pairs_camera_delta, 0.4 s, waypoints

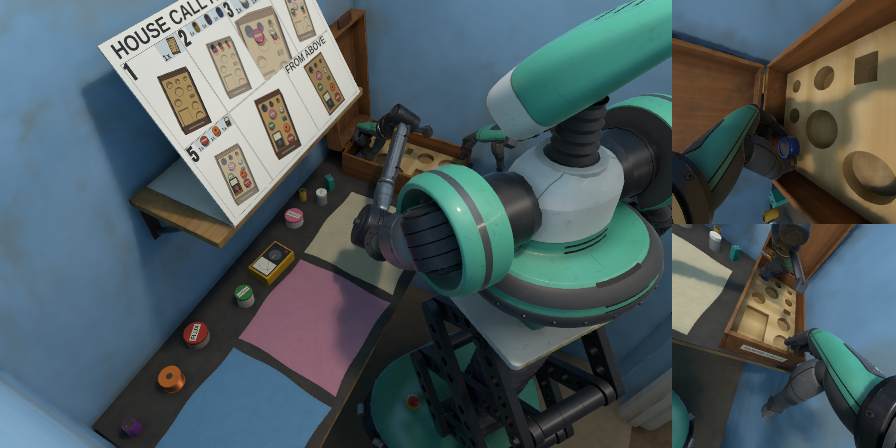R 385 -160 1179, 3 66 75, -71 -52 48, 96, tips 15 -12 123, 21 106 124, 4 106 125, -13 107 122, -28 104 102. L 78 -198 1304, -40 70 59, 25 71 -66, 17, tips 15 -24 124, 15 -67 125, 6 -45 63, -10 -43 56, -22 -42 51. Base. Camera 912, -3 -65 -76

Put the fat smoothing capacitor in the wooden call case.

R: position x=+0 y=+0 z=+0 thumb thumb_x=+0 thumb_y=+0 thumb_z=+0 | L: position x=+0 y=+1 z=+1 grip=-2 thumb thumb_x=+0 thumb_y=+1 thumb_z=+0 index index_x=+0 index_y=-1 index_z=+0 middle middle_x=+0 middle_y=+0 middle_z=+0 ring ring_x=+0 ring_y=+1 ring_z=+0 little little_x=+0 little_y=+0 little_z=+0 | base forward=+0 left=+0 turn_left=+0.0
